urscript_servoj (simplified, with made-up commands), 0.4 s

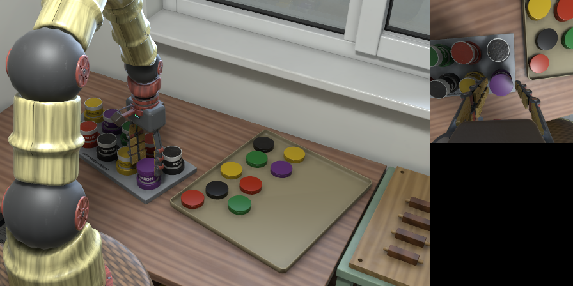R joints -34 21 39 90 0 31 34, 479 304 85, -1 0 -100, 0 -100 0, 67. Torso joints 282. Base. Camera -318 -705 1117, 57 56 -60, 71 -70 2
servoj([-0.5928, 0.3586, 0.6807, 1.5674, 0.0046, 0.5383, 0.5913])
rq_move(125)
set_torso([0.282])
set_base([0.000, 0.000, 0.0000])

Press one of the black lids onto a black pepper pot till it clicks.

servoj([-0.5113, 0.3263, 0.6544, 1.5725, 0.0071, 0.5909, 0.6304])
set_base([0.000, 0.000, -0.0001])
